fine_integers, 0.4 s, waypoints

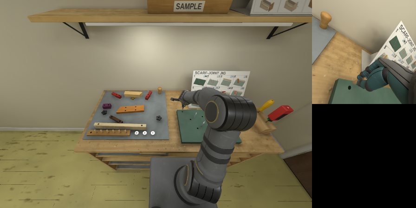R 522 -47 951, 0 0 -100, 86 -50 0, 1, tips 12 31 104, 20 42 105, 5 46 105. Base. Head 0 49. Camera 18 159 1543, 66 0 -75, 0 -100 0
52155,-4735,95135,-27237,-15645,-18,82,1231,3069,10421,1952,4184,10544,463,4637,10522,0,0,0,2,8488

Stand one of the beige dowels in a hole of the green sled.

51216,-4685,95221,-27231,-15628,8,0,1217,3692,10224,1952,4319,10518,538,4321,10388,-1,7,0,1,8485
